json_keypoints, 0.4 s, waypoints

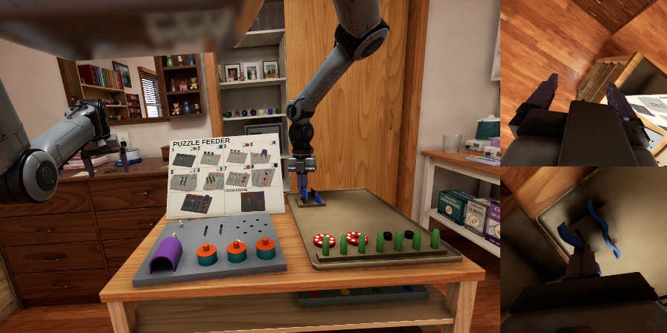R 524 -343 61, 1 0 -100, -43 -90 0, 5. L 543 326 193, 28 8 -96, 30 -95 1, 94. Base. Camera -300 -103 361, 97 -6 -23, -8 -99 -8
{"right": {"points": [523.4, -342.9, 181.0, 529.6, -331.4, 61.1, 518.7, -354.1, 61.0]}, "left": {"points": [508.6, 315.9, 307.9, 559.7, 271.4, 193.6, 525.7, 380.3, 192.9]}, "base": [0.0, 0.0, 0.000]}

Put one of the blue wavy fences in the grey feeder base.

{"right": {"points": [453.3, -309.5, 204.3, 457.9, -300.2, 84.3, 449.5, -318.3, 84.3]}, "left": {"points": [508.3, 316.1, 308.1, 559.4, 271.7, 193.8, 525.4, 380.5, 193.2]}, "base": [0.0, 0.1, 0.000]}
